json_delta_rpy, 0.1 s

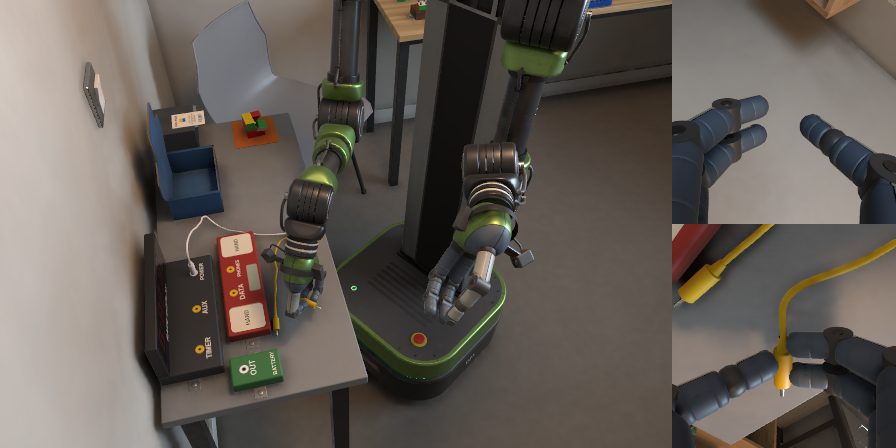R 520 88 32, -2 6 -100, -93 -37 0, 5, tips 0 -12 127, 12 10 129, -12 10 130. L 543 406 363, 85 20 -49, 26 65 71, 23, tips 0 20 145, 12 -19 147, -12 -19 147. Base. Camera 929 609 979, -47 -49 -73, -71 70 -2

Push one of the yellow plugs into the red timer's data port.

{"right": {"position": {"x": 2.4, "y": -3.7, "z": 15.7}, "rotation": {"roll": -1.6, "pitch": -1.4, "yaw": -0.9}, "grip": 0.00}}
